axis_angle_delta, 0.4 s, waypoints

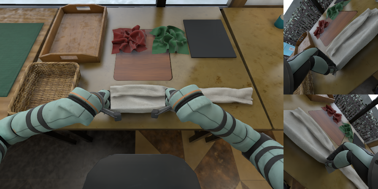R 368 -97 59, -12 0 -99, 99 0 -12, 0, tips 10 31 105, 15 42 105, 3 42 106. L 360 126 59, -12 0 -99, -99 0 12, 0, tips 12 -30 105, 15 -40 105, 4 -40 105. Base. Head 0 52. Camera 162 0 543, 46 0 -89, 0 -100 0

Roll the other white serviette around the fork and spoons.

right position: 2.3 0.0 1.8; rotation: 0.00 1.00 -0.01 4.4; gripper: 0.0; thumb: 0.4 1.7 -0.6; index: 0.2 -1.1 -0.5; middle: 0.1 -0.5 -0.3
left position: 2.4 0.0 1.8; rotation: -0.01 1.00 -0.01 4.7; thumb: 0.2 -1.6 -0.6; index: 0.1 1.0 -0.4; middle: 0.0 0.4 -0.2
base: 0.0 0.0 0.0
head: -0.1 0.0
